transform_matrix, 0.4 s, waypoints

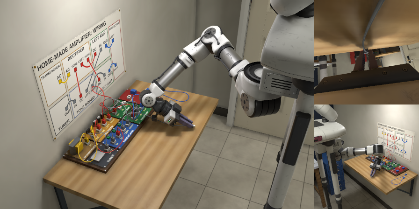R 526 -125 27, -74 -31 -60, 39 -92 0, 13. Base. Camera 150 935 959, 36 -72 -59, -90 -43 -3
matrix: 0.555 0.387 -0.737 0.526 0.235 -0.922 -0.307 -0.125 -0.798 -0.003 -0.602 0.027; gripper: 0.013
base: 0.000 0.000 0.000

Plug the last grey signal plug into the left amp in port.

matrix: 0.771 0.462 -0.438 0.589 0.402 -0.887 -0.228 -0.123 -0.494 0.000 -0.870 0.113; gripper: 0.000
